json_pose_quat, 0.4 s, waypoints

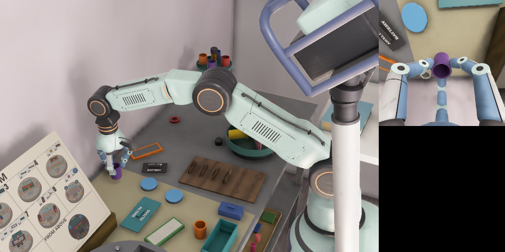R 625 28 101, 0 0 -100, 66 76 0, 32, tips 0 -25 146, 21 11 146, -20 12 147. Base. Camera -8 947 1025, 30 -76 -58, -94 -35 -3
{"arm": {"position": [0.625, 0.028, 0.101], "rotation": [0.003, 0.350, 0.937, -0.001], "gripper": 0.032, "thumb": [0.000, -0.025, 0.146], "index": [0.021, 0.011, 0.146], "middle": [-0.020, 0.012, 0.147]}, "base": [0.000, 0.000, 0.000]}

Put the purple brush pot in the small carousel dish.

{"arm": {"position": [0.504, -0.071, 0.154], "rotation": [-0.002, 0.371, 0.929, -0.003], "gripper": 0.017, "thumb": [0.000, -0.017, 0.143], "index": [0.011, 0.006, 0.142], "middle": [-0.010, 0.005, 0.142]}}
